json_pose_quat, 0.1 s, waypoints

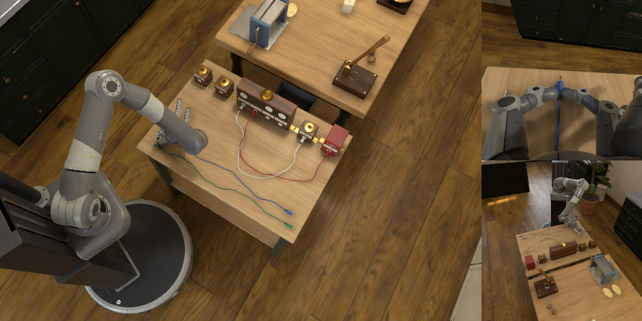R 474 261 19, -14 78 -61, 95 28 15, 5, tips 0 -18 158, 30 125 156, 0 10 161, -30 125 157. Camera 310 -525 1466, 22 29 -93, 80 -59 0
{"arm": {"position": [0.474, 0.261, 0.019], "rotation": [0.311, -0.509, -0.738, -0.315], "gripper": 0.005, "thumb": [0.000, -0.018, 0.158], "index": [0.030, 0.125, 0.156], "middle": [0.000, 0.010, 0.161], "ring": [-0.030, 0.125, 0.157]}}

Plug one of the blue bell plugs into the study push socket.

{"arm": {"position": [0.495, 0.269, 0.044], "rotation": [0.283, -0.572, -0.690, -0.341], "gripper": 0.000, "thumb": [0.000, 0.000, 0.147], "index": [0.030, 0.126, 0.155], "middle": [0.000, -0.019, 0.139], "ring": [-0.030, 0.127, 0.155]}}
